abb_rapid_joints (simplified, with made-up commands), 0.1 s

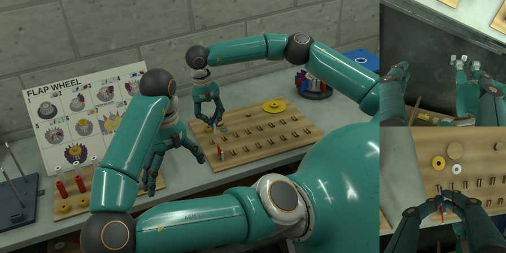R joints 138 28 -90 61 -67 95 -7, 558 32 98, -3 -8 -100, -38 -92 9, 0, tips 0 -8 145, 12 7 147, -12 8 147. L joints 150 109 -78 127 -51 112 -32, 311 319 208, 0 0 -100, 0 -100 0, 126, tips 0 75 145, 12 -74 147, -12 -74 147. Torso joints 365. Base. Camera -270 594 777, 71 -41 -57, -57 -81 -13
T_ROB_R: MoveAbsJ [137.7,28.3,-89.9,60.6,-67.3,95.1,-7.1], v10, fine, tool0;
T_ROB_R: g_MoveTo 0.0;
T_ROB_R: Set_thumb [0.0,-7.6,145.5];
T_ROB_R: Set_index [11.5,6.8,147.0];
T_ROB_R: Set_middle [-11.5,8.2,146.6];
T_ROB_L: MoveAbsJ [149.6,108.8,-78.4,127.3,-50.5,111.6,-32.3], v10, fine, tool0;
T_ROB_L: g_MoveTo 126.1;
T_ROB_L: Set_thumb [0.0,75.1,145.4];
T_ROB_L: Set_index [11.5,-74.1,146.5];
T_ROB_L: Set_middle [-11.5,-74.1,146.5];
Set_torso [364.6];
Set_base [0.0,0.0,0.0];

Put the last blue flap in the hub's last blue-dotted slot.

T_ROB_R: MoveAbsJ [139.0,34.9,-90.4,65.9,-64.8,96.0,8.1], v300, fine, tool0;
T_ROB_R: Set_thumb [0.0,4.0,139.9];
T_ROB_R: Set_index [11.5,-2.2,143.0];
T_ROB_R: Set_middle [-11.5,0.2,143.7];
T_ROB_L: MoveAbsJ [149.6,108.7,-78.4,127.3,-50.5,111.6,-32.2], v10, fine, tool0;
Set_base [0.2,0.1,0.0];
